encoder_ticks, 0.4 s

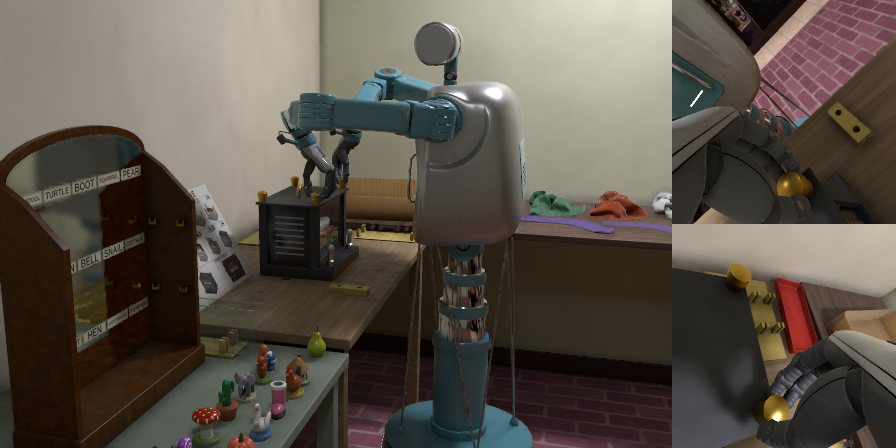R joints 113 30 -110 122 80 -92 141, 412 -141 252, -13 16 -98, 62 -75 -20, 21, tips 15 28 125, 24 65 126, 7 64 125. L joints 103 30 -101 96 118 -92 -116, 412 143 252, 20 -1 -98, 98 0 20, 21, tips 15 -29 124, 24 -65 125, 7 -66 125. Torso joints 327. Base. Camera -249 2172 644, 28 -94 -22, -96 -28 0
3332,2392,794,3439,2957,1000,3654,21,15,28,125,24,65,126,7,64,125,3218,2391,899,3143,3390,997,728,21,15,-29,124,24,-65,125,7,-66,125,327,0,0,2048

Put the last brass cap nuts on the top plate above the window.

3339,2454,788,3487,2870,1096,3373,25,15,26,125,24,67,126,7,67,125,3231,2440,884,3166,3419,1109,970,25,15,-26,124,23,-67,125,7,-68,125,326,0,0,2048
